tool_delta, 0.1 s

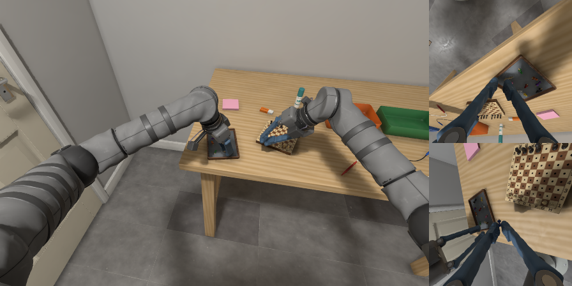R 178 541 548, -51 81 29, 82 56 -10, 4. L 45 576 536, 32 93 20, -56 1 83, 12. Camera 629, 0 71 70, 100 0 0

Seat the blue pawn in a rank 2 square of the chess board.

R500500500491503430501 L498511501499505499500
